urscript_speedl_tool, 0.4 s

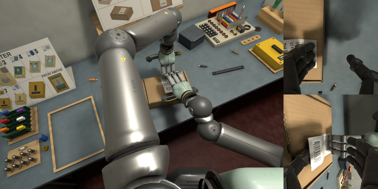R 72 638 431, -32 51 80, -14 -86 50, 77, tips 0 -52 145, 23 43 147, 0 43 147, -23 43 147. L 52 672 547, -1 100 7, -16 -7 98, 69, tips 0 45 145, 23 -42 146, 0 -42 146, -23 -42 146. Base. Camera 763, -9 85 51, 99 11 0

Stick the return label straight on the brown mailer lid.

speedl(in_tool([-0.001, 0.008, 0.001, 0.00, 0.00, 0.00]), a=5) # right
rq_move(102) # right
set_thumb([0.000, 0.016, 0.000]) # right
set_index([0.000, 0.000, 0.000]) # right
set_middle([0.000, 0.000, 0.000]) # right
set_ring([0.000, 0.000, 0.000]) # right
speedl(in_tool([0.000, 0.000, 0.000, 0.00, 0.00, 0.00]), a=5) # left
rq_move(110) # left
set_thumb([0.000, 0.000, 0.000]) # left
set_index([0.000, -0.004, 0.001]) # left
set_middle([0.000, -0.004, 0.001]) # left
set_ring([0.000, 0.000, 0.000]) # left
set_base([0.000, 0.000, 0.000])
